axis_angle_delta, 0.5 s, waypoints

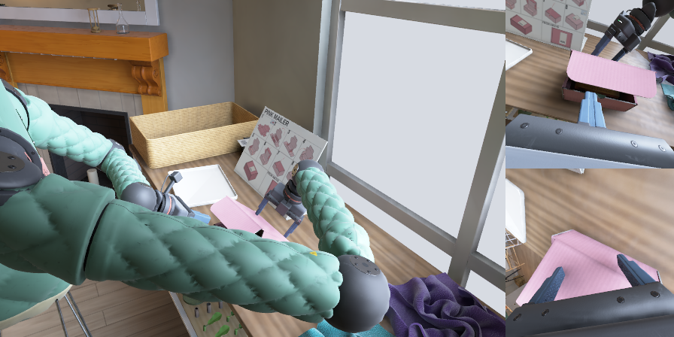R 725 46 96, -26 40 -88, 47 -74 -48, 97. L 521 81 156, 83 2 -55, 3 -100 1, 0. Base. Camera 157 -824 796, 44 78 -45, 87 -50 0

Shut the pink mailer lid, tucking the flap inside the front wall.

right position: 0.0 -0.1 -0.2; rotation: -0.73 -0.57 0.37 0.5; gripper: 9.6
left position: 6.1 -3.4 0.9; rotation: 0.03 1.00 -0.09 11.5
base: 0.0 0.0 0.1
